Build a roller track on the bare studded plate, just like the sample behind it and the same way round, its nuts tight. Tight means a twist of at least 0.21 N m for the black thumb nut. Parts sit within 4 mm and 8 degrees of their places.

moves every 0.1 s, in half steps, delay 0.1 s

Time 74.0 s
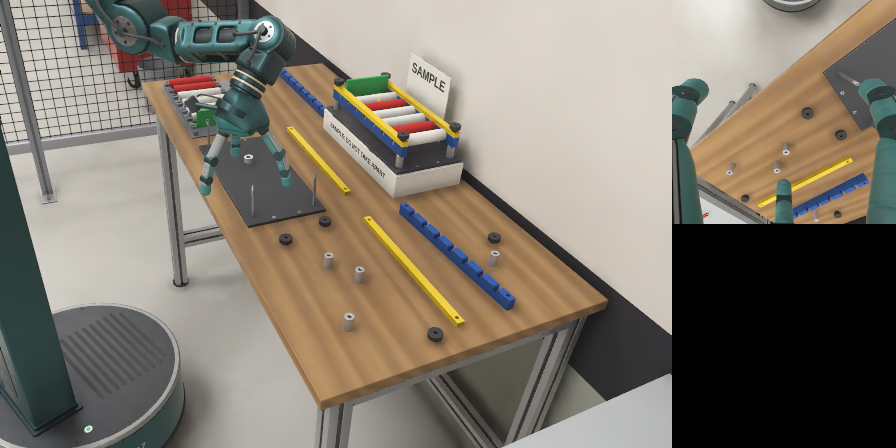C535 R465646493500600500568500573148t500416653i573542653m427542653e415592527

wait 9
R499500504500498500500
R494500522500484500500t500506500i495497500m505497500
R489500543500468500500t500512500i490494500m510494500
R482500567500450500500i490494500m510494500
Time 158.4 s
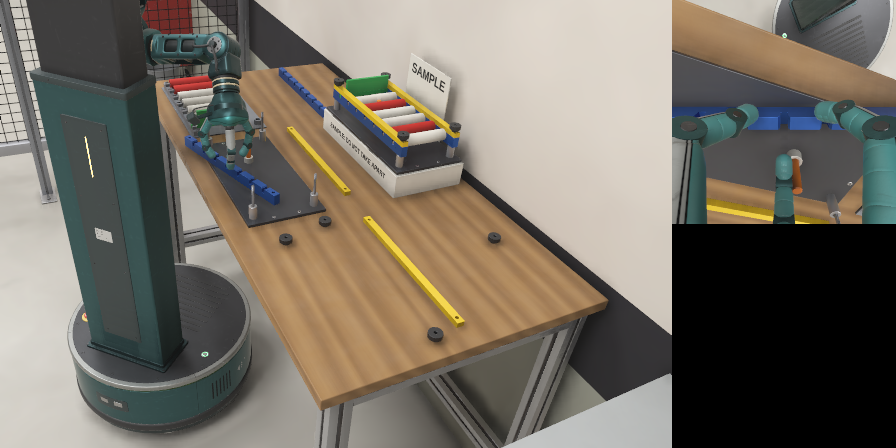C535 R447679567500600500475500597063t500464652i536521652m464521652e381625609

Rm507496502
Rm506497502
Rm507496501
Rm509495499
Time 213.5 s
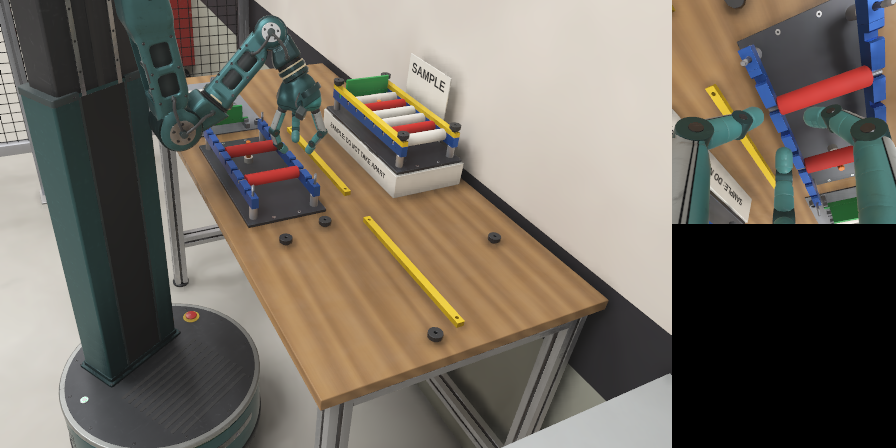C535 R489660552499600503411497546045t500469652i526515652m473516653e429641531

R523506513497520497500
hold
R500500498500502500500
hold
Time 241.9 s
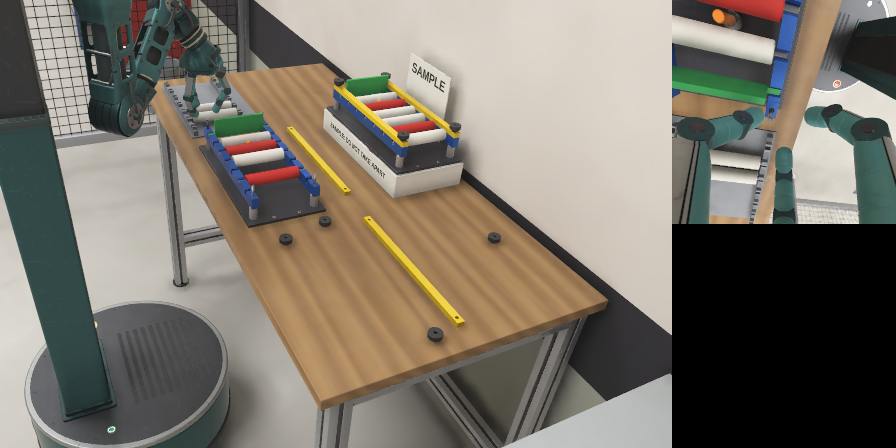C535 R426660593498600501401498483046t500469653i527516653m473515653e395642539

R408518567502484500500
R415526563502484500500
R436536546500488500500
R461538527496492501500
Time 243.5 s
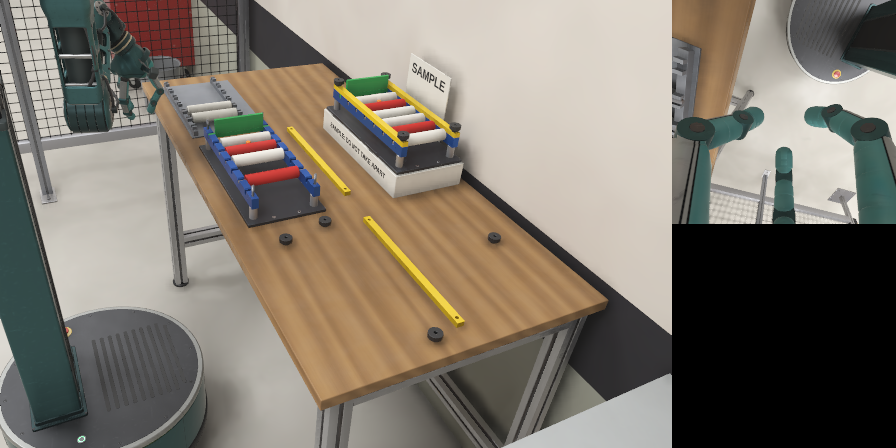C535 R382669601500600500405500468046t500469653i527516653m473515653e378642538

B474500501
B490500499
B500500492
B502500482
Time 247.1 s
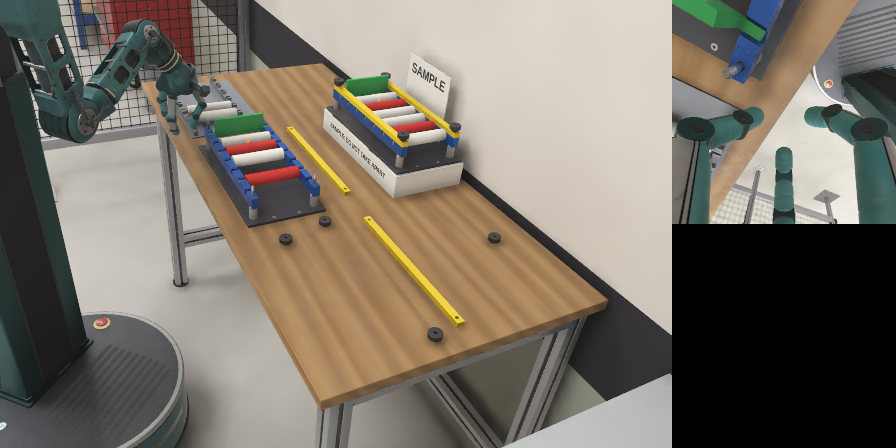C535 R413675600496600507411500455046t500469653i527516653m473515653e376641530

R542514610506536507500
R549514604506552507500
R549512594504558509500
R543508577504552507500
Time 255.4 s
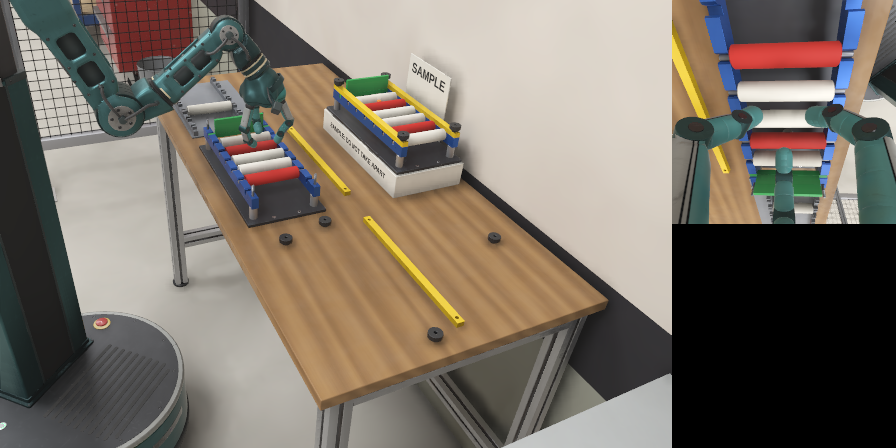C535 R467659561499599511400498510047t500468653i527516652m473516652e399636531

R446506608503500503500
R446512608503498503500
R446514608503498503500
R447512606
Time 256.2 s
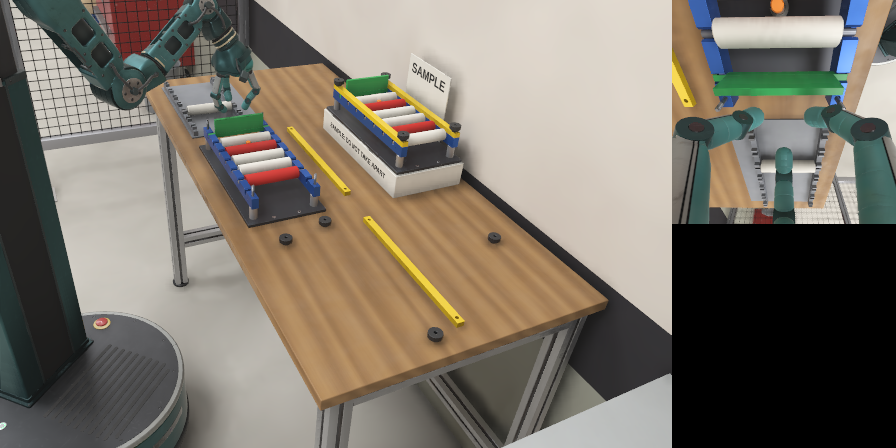C535 R443662607496599513400494508045t500469652i527515652m473515652e394631551

R445512606502498502500
R447516606503498503500
R447520604505498503500
R452536592
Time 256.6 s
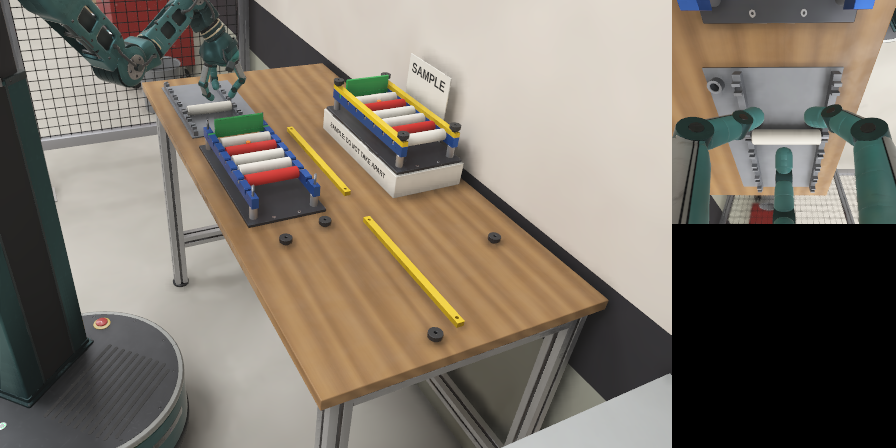C535 R431665630494599514401493507045t500469652i527515652m473515652e391623565

R461554576502500502500
R475562546502500502500
R490558519
R500536502
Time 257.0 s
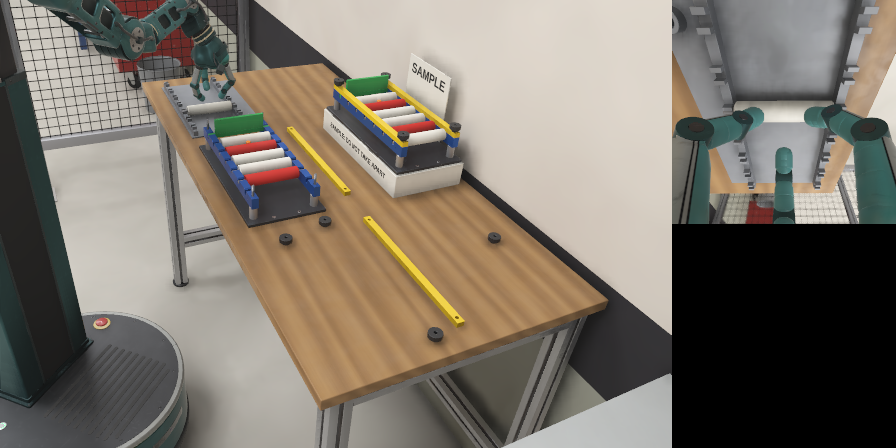C535 R422675646492599515401491506045t500469652i527515652m473515652e389614576

hold
hold
R500500500
hold
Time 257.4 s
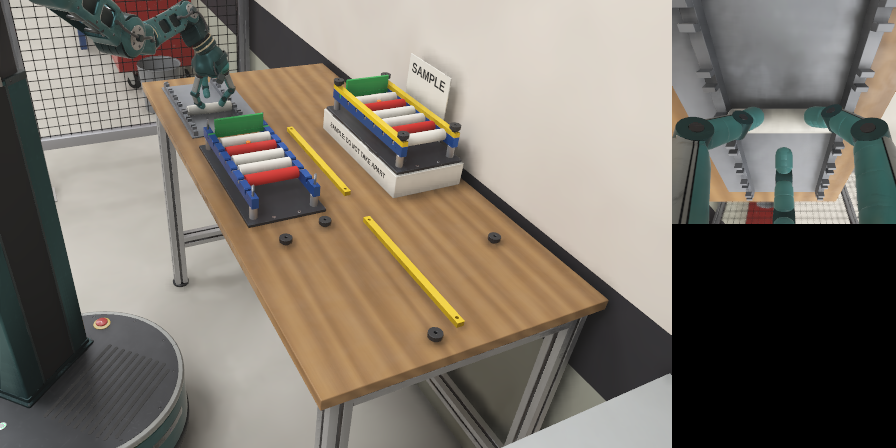C535 R422680647492598516401491506045t500469652i527515652m473515652e389614576

hold
R498506498
R495516497
R497530497
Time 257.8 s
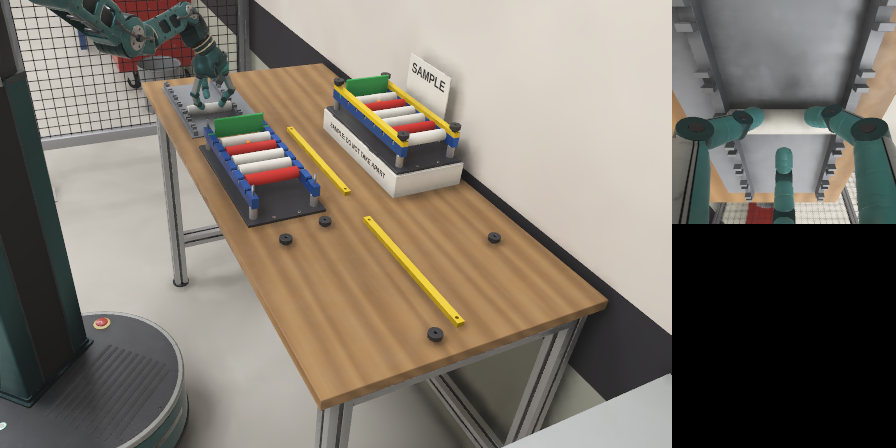C535 R422681647492598516401491506045t500469652i527515652m473515652e389614576

R500536498
R500524500
hold
hold
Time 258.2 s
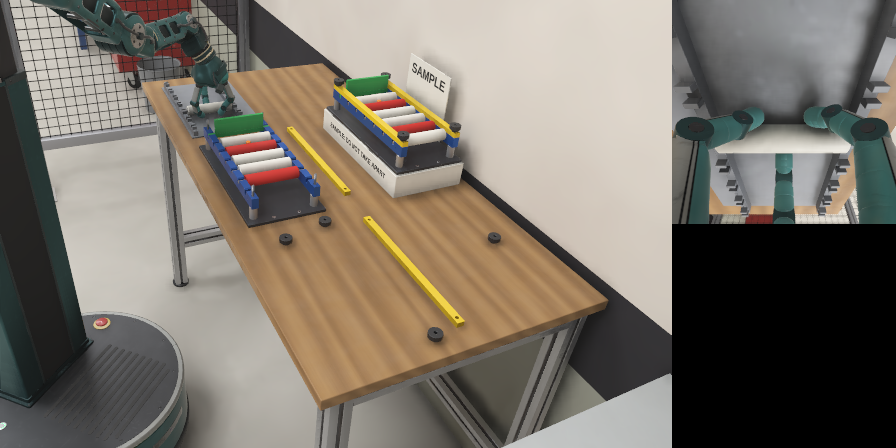C535 R422687646492598516401491506045t500469652i527515652m473515652e389613577

hold
Rt500505500i495497500m508496500
hold
hold
Rt500504500i496498500m508495500
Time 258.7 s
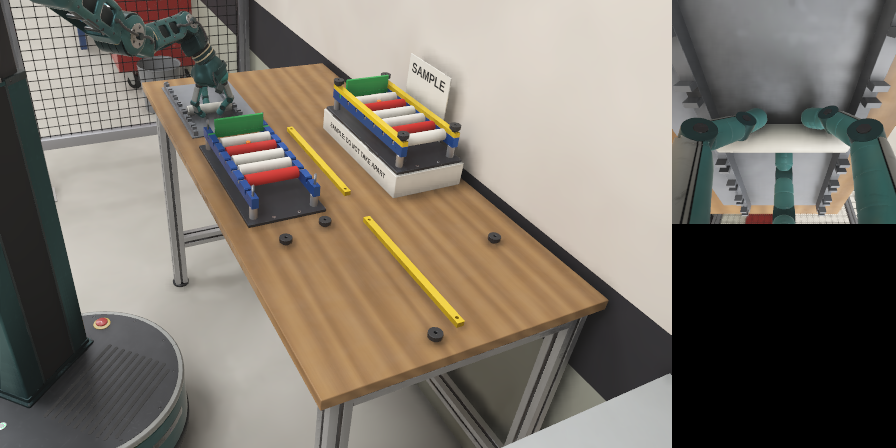C535 R422686646492598516401491506039t500472653i524514653m476514653e389613577

Rt500506500i495497500m509495499
Rt500507499i493496499m510494498
Rt500507498i493496498
Rt500507497i493496497
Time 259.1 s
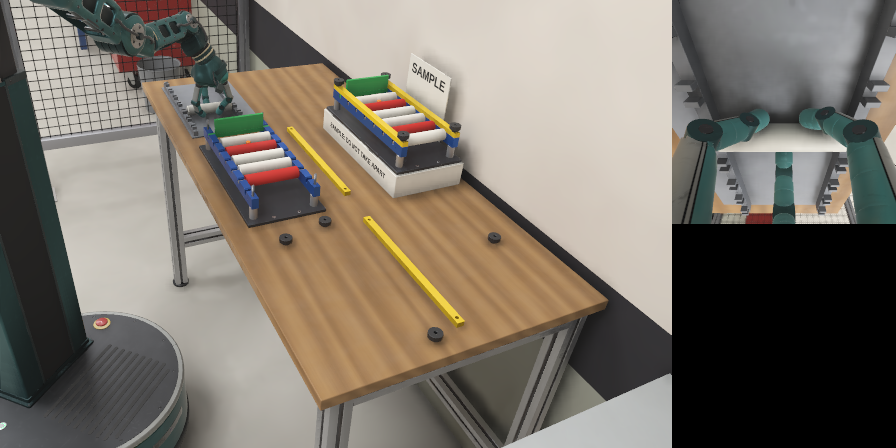C535 R422686646492598516401491506035t500475653i522513653m476514655e389613577

Rt500506496i494496496
hold
hold
hold
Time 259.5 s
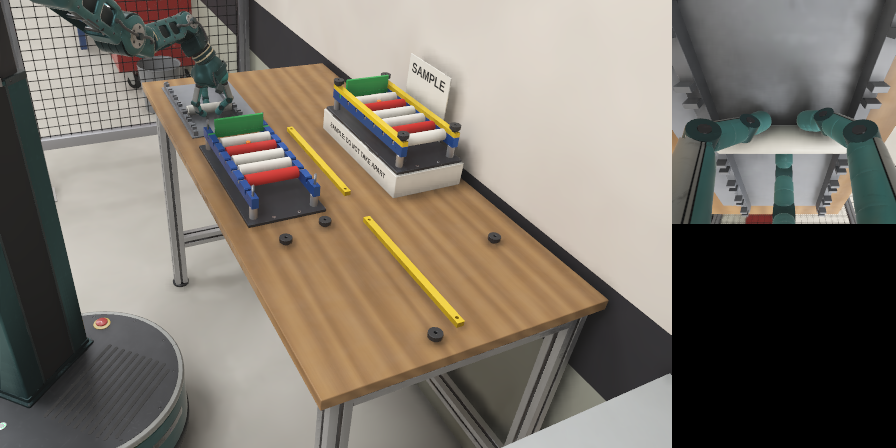C535 R422687646492598516401491506033t500477651i520512652m476514655e389613577

R500474500
R500444500
R500414500
R503400493
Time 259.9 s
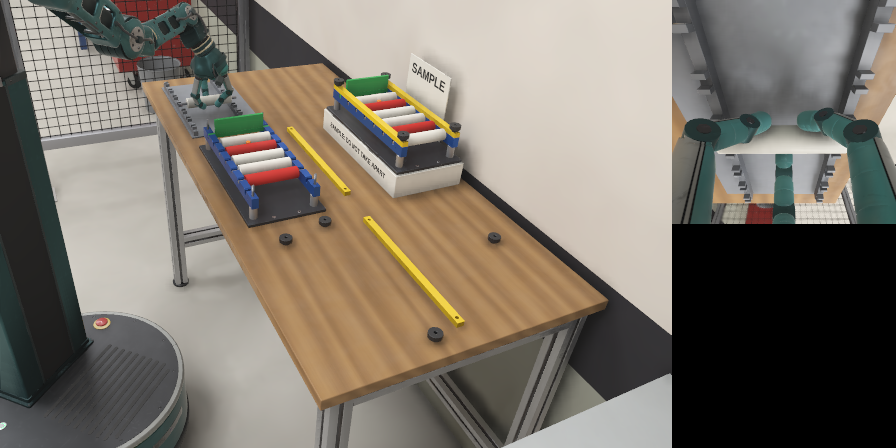C535 R422679646493598516401491506033t500477651i520512651m476514655e389615576

R518406468
R534426438
R546458410498500500500
R554482398
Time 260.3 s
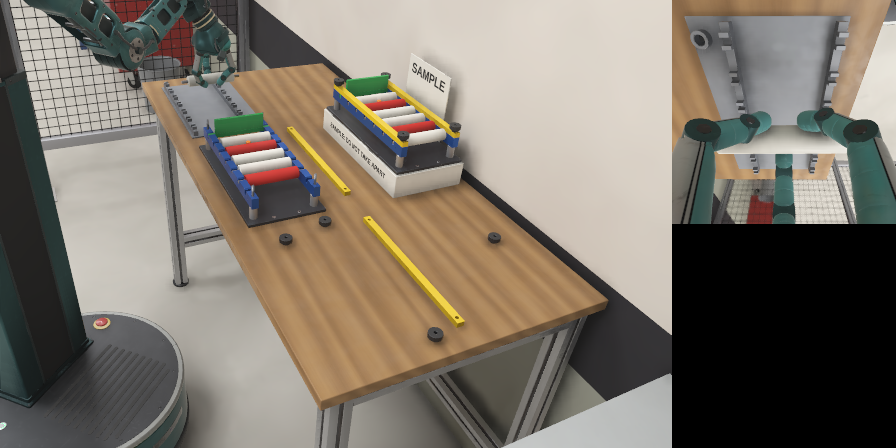C535 R426661638493598516401492506033t500477651i520512651m476514655e390619571

R557498394496500499500
R557502394
R555504394
R553504394498500498500
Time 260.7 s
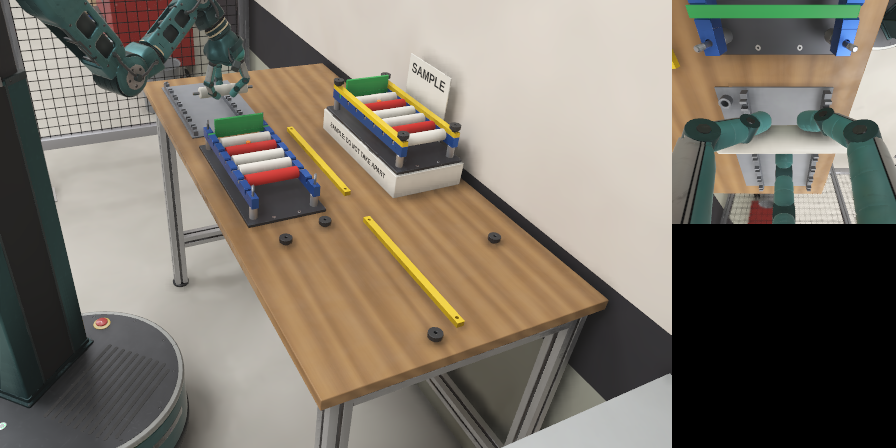C535 R438660615493599515400492506033t500477651i520512651m476514655e393628557

R555504394496500499500
R555504394
R555502396498500498500
R553502396498500498500
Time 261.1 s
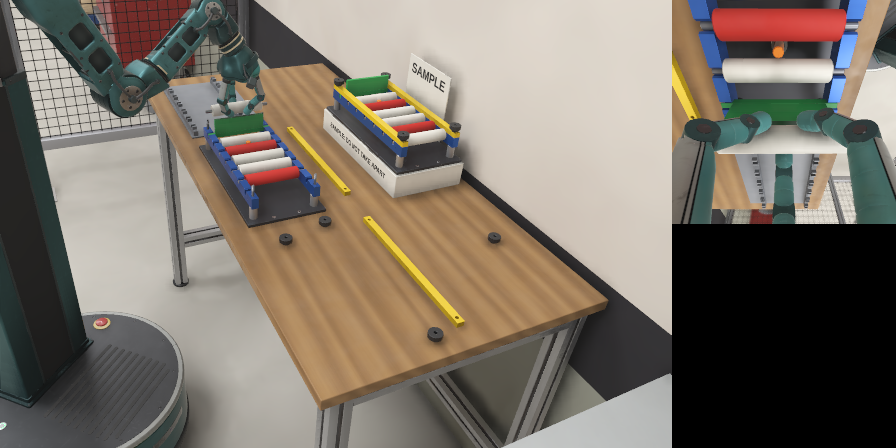C535 R450661592494599513400493506033t500477651i520512651m476514655e396633545

R555504394496500499500
R555504394
R553502396498500498500
R553502396
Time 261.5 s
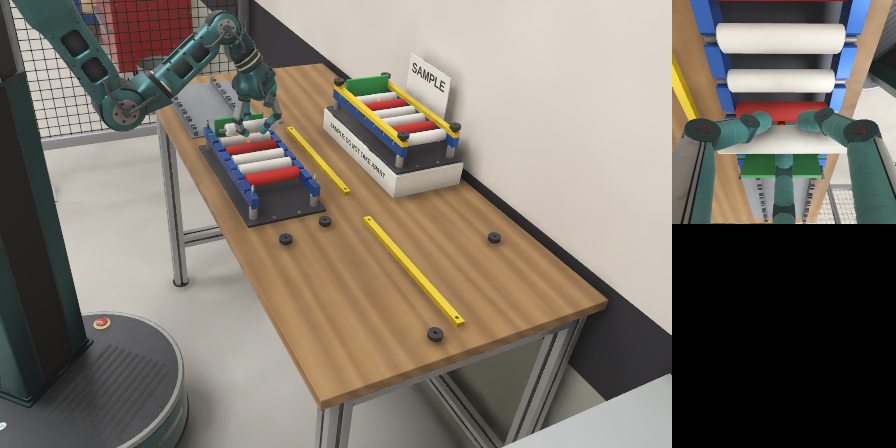C535 R462662569494599511400494506033t500477651i520512651m476514655e398635535

R553502396498500498500
R555504396498500498500
R552510399498500498500
R547518406498500498500
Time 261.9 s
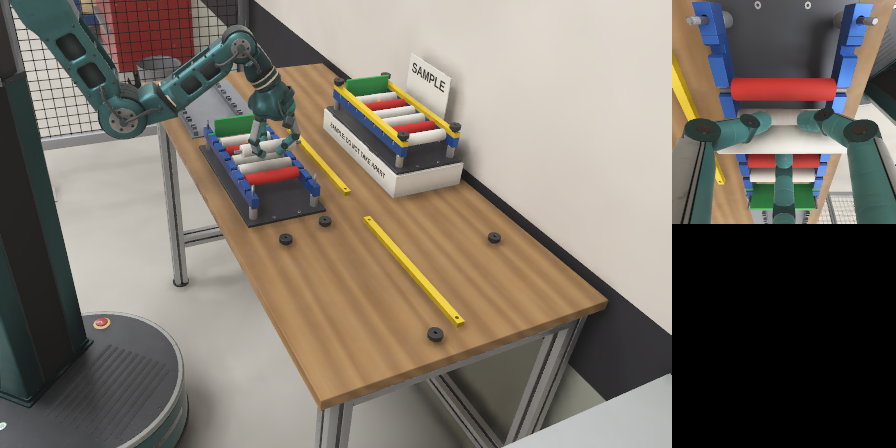C535 R474663547495599510400494506033t500477651i520512651m476514655e402635526

R534530431
R522536458498500498500
R510524481
hold
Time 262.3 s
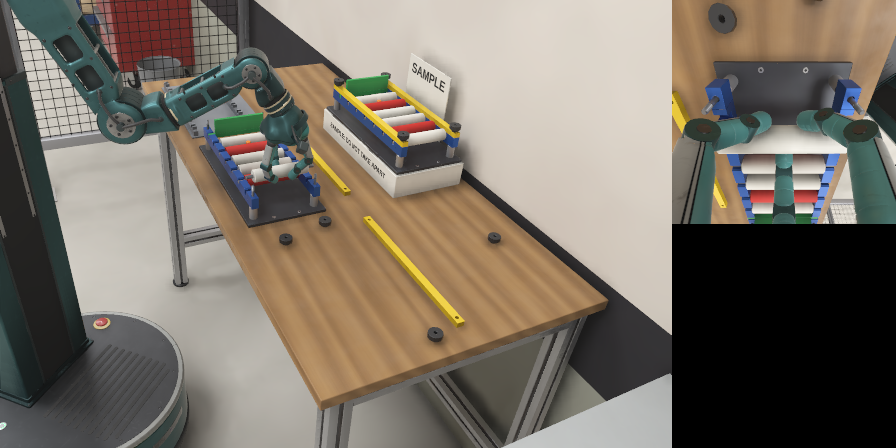C535 R481669534495599509400494506033t500477651i520512651m476514655e405635521

R498500500500500498500
R498498500
hold
hold
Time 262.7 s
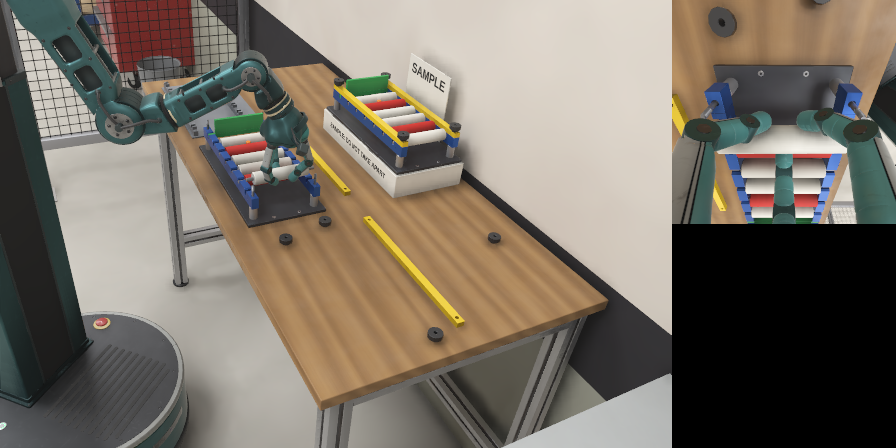C535 R481670533496600509400495506033t500477651i520512651m476514655e404635521

hold
R498516500
R498534500498500502500
R498534500
R500522500
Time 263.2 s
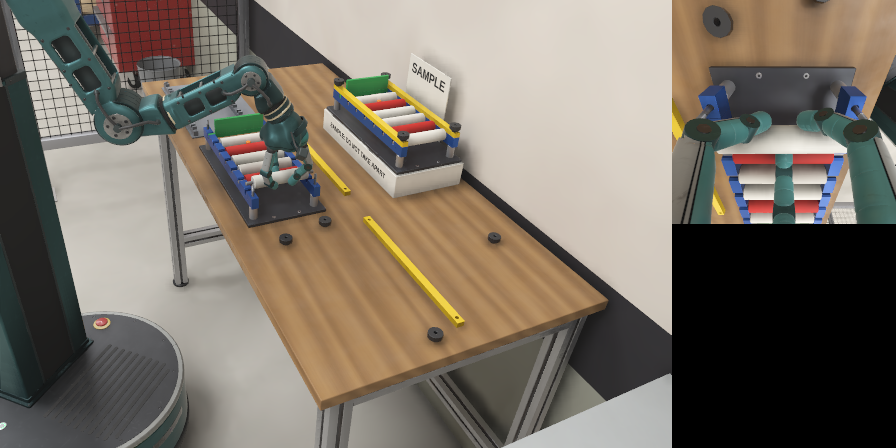C535 R480673533495600508400495506033t500477651i520512651m476514655e403635521

R500514500
R498510500
hold
R498502500t500496502i503502501
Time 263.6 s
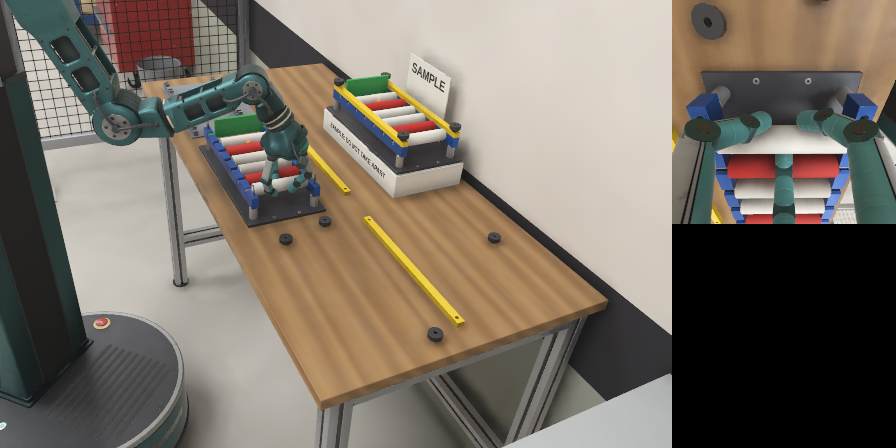C535 R480677533495600508400494506033t500477651i520512651m476514655e403636521

Rt500494503i504503502
Rt500492504i506503503
Ri505503503
Rt500498502
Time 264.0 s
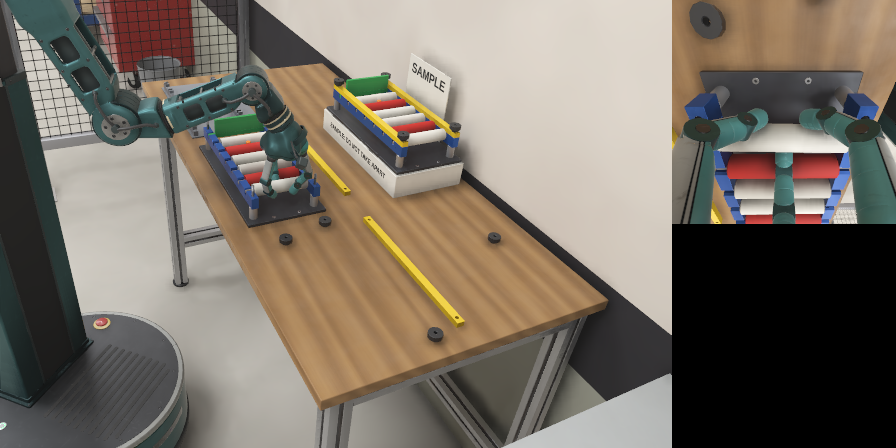C535 R480677534495600508400494506038t500472654i524514653m477513655e403636521

Rt500504499i499499500
Rt500506497i496498498
R502502498t500502499i498499499m504498499
R502500498t500498500i501500500m500500499
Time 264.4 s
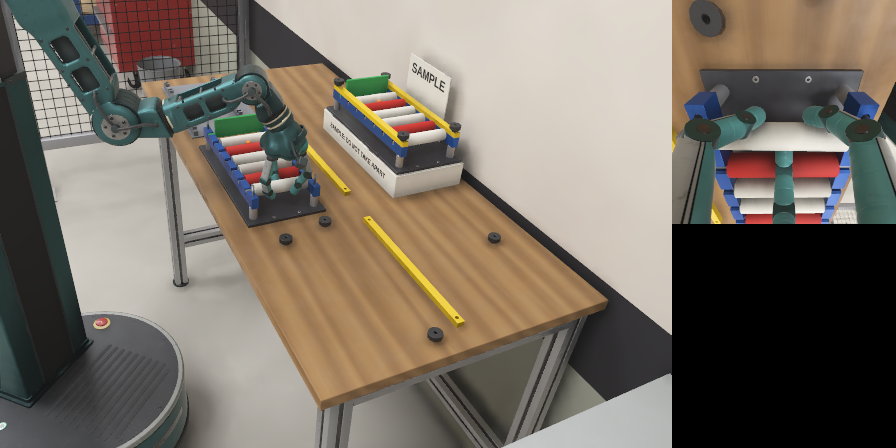C535 R480677534495600508400494506040t500471655i526515654m478513655e402636521

Rt500497501i502501501m499500500
R500498500t500496501i503502501m499501500
R500498500t500496500i503502500m499501499
R500498500t500496500i504502500m498501499
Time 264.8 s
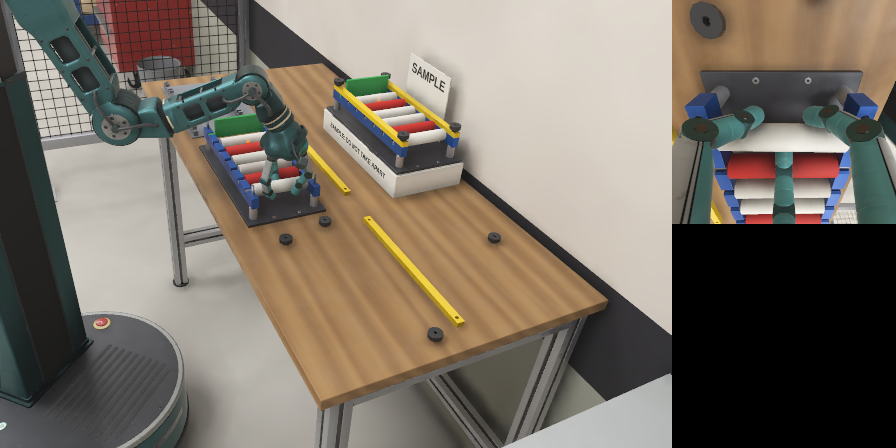C535 R480677534495600508400494506043t500468655i527515655m476514655e403636521

R500486500t500495499i506503499m491505498
R500466500t500494498i507504498m487507497
R498442500500502500500t500497498i503502498m491505498
R493420504500504500500m497502499
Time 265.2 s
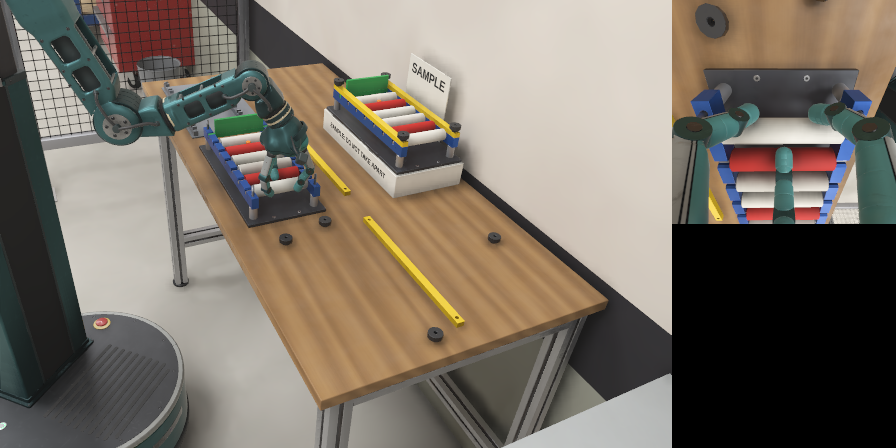C535 R480673533495600508400494506056t500463654i532518654m470517653e403635521

R466430515498514500500t500501499m501499500
R431464533494530501500t500501500i499499500
R409498544492540500500t500501500
R404520547492542500500
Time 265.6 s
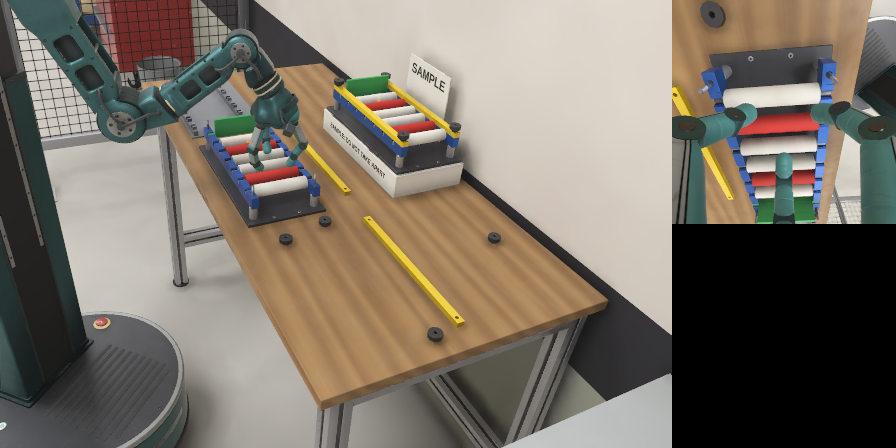C535 R473661537496600507402495518060t500462652i533519653m467519652e402636523

R407532545494540499500
R413536541494538499500
R426530534494534499500
R443522529496526499500
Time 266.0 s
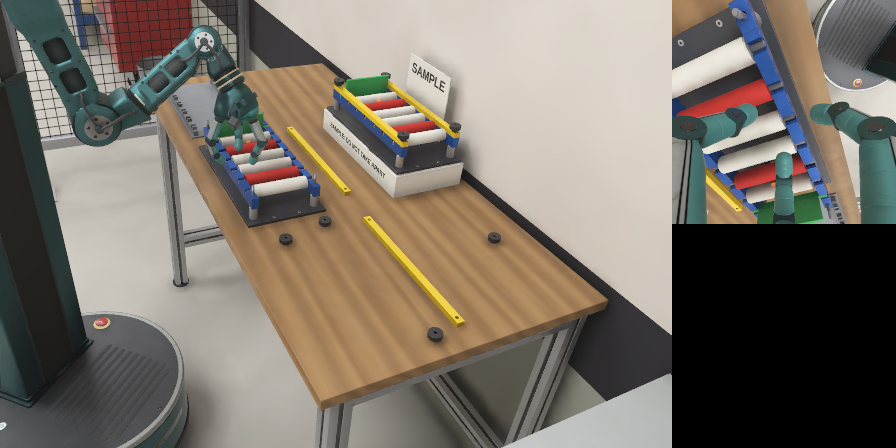C535 R453666546499600502411498546058t500463653i532519653m467519652e387640525

R465514518498516500500
R485508507
hold
R502500500500500500500
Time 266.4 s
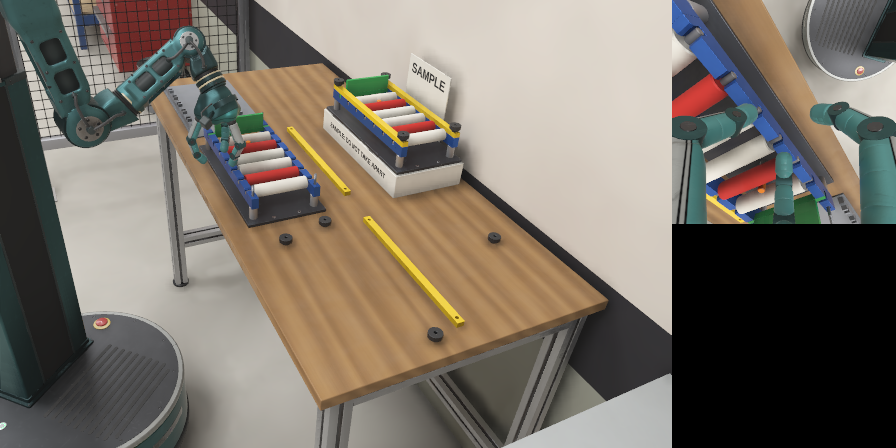C535 R445669550501600500418500558058t500463653i532519653m467519652e383641525

hold
hold
R500494500
R500480500e500482500
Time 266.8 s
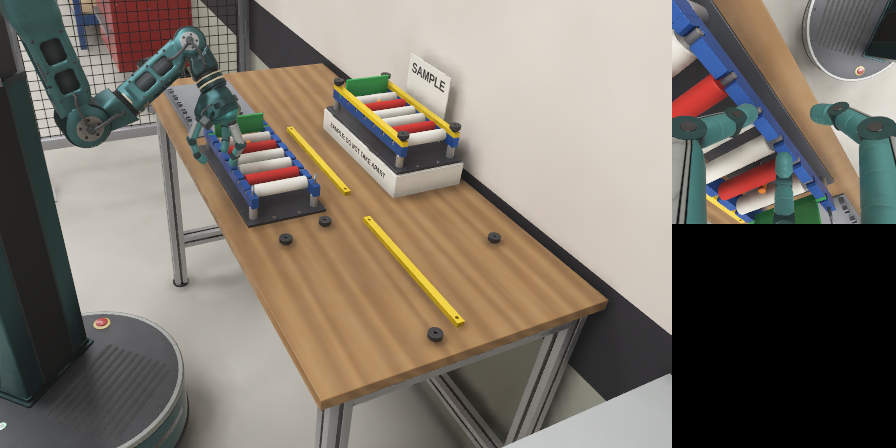C535 R445669550501600500418500558058t500463653i532519653m467519652e383641525

R500464500e500464500
R500452500e502454502
R498450500e503456503
R498454500e502458502
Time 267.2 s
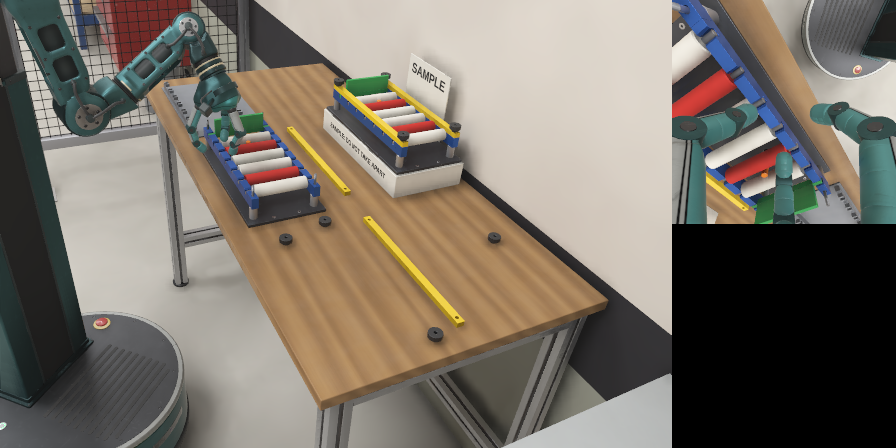C535 R445661550501600500418500558058t500463653i532519653m467519652e383635525

R500462500e500460500
R500474500e495460497
hold
hold
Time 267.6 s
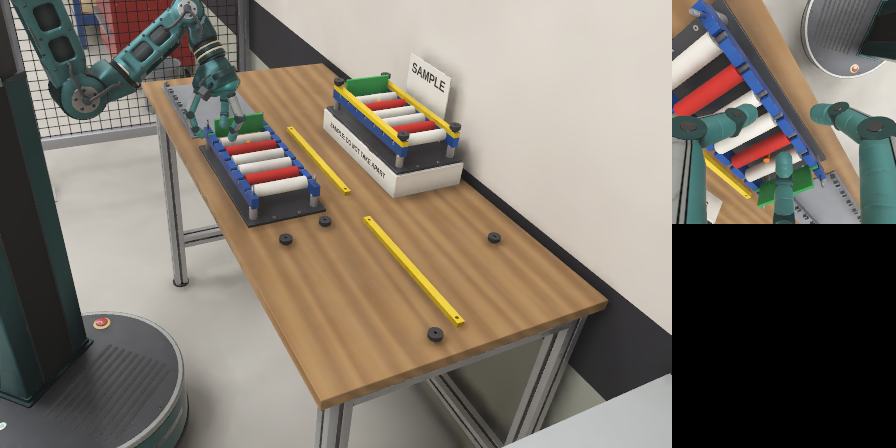C535 R445653550500600500418500558058t500463653i532519653m467519652e383626525

hold
R502498500
hold
B501500500
B506500500
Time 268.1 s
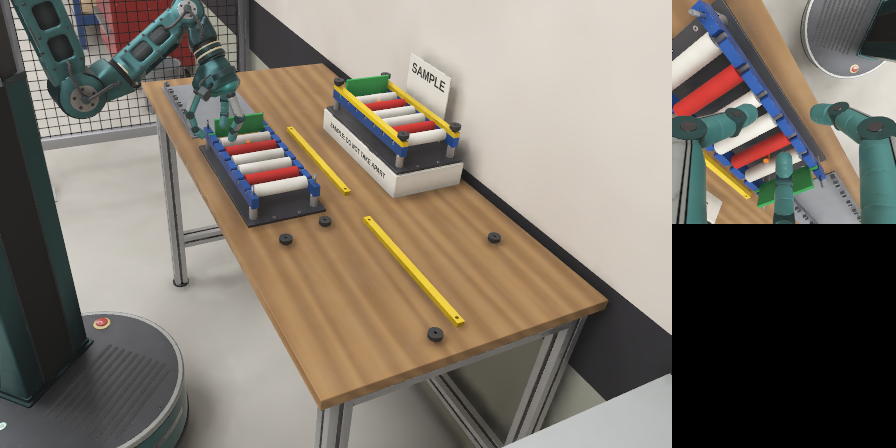C535 R445654550500600500418500558058t500463653i532519653m467519652e383625525

B516500500
B526500501
B535500502
B544500502
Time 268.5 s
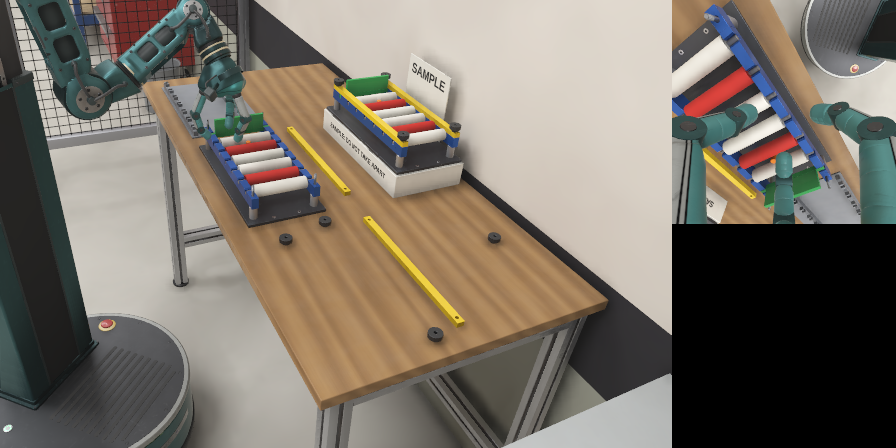C535 R450653548501600500418501558058t500463653i532519653m467519652e388625523

B552500502
B558500503
B562500503
B566500503
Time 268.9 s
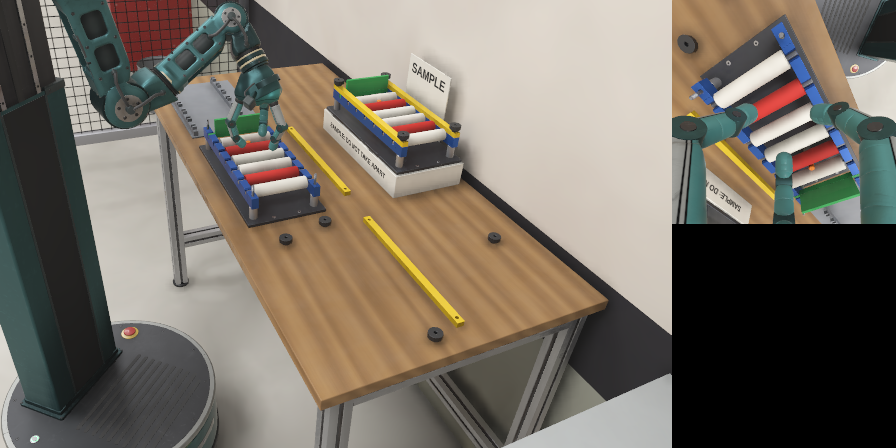C535 R471654542501600500418501557058t500463653i532519653m467519652e409625516

B569500504
B570500504
B568500503
B565500503
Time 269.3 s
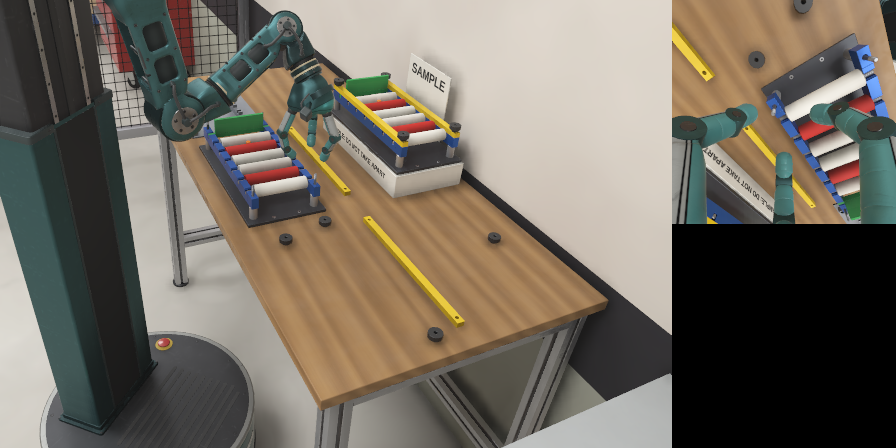C535 R498654533501600500418500557058t500463653i532519653m467519652e436625507

B562501503
B556501503
B550500501
B543500500
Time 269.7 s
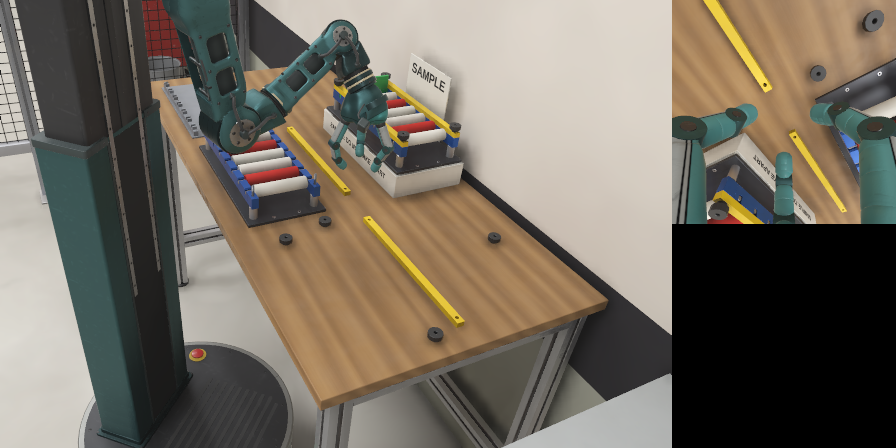C535 R524654526500600500417500556058t500463653i532519653m467519652e462625499

B534500501
B524500501
B514500500
B505500502
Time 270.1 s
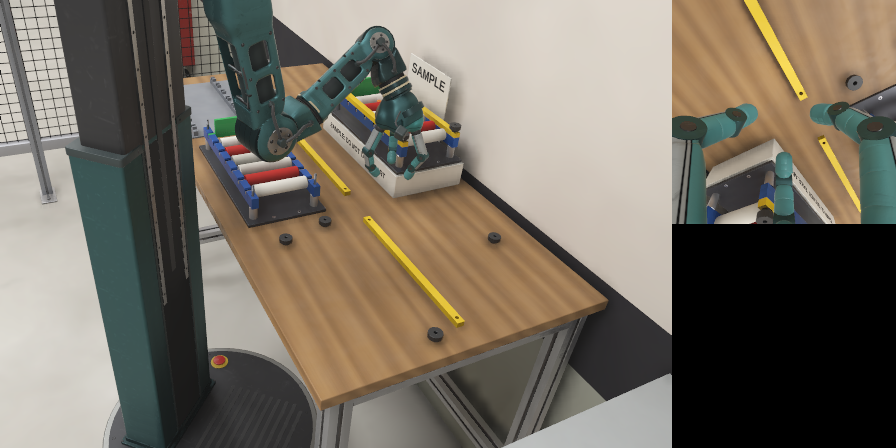C535 R539654521500600500417500555058t500463653i532519653m467519652e476625495

B500500510
B500500524
B501500539
R502500502 B501500553
